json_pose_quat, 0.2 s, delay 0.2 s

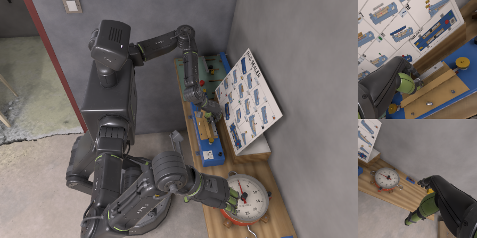R 343 -478 429, 0 0 -100, 100 0 0, 96, tips 15 -12 123, 21 106 124, 4 106 125, -13 107 122, -28 104 102. L 466 51 75, 3 1 -100, -100 -3 -3, 2, tips 16 -35 124, 15 -61 125, 7 -45 63, -10 -43 55, -22 -42 51. Base. Camera 233 -730 1095, 5 62 -79, 100 -5 3
{"right": {"position": [0.343, -0.478, 0.429], "rotation": [0.000, 0.706, 0.708, 0.000], "gripper": 0.096, "thumb": [0.015, -0.012, 0.123], "index": [0.021, 0.106, 0.124], "middle": [0.004, 0.106, 0.125], "ring": [-0.013, 0.107, 0.122], "little": [-0.028, 0.104, 0.102]}, "left": {"position": [0.466, 0.051, 0.075], "rotation": [0.014, -0.719, 0.695, -0.009], "gripper": 0.002, "thumb": [0.016, -0.035, 0.124], "index": [0.015, -0.061, 0.125], "middle": [0.007, -0.045, 0.063], "ring": [-0.010, -0.043, 0.055], "little": [-0.022, -0.042, 0.051]}, "base": [0.000, 0.000, 0.000]}

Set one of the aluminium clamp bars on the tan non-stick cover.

{"left": {"position": [0.466, 0.051, 0.070], "rotation": [0.015, -0.719, 0.695, -0.009], "gripper": 0.000, "thumb": [0.018, -0.051, 0.118], "index": [0.019, -0.045, 0.120], "middle": [0.007, -0.045, 0.064], "ring": [-0.010, -0.043, 0.056]}}
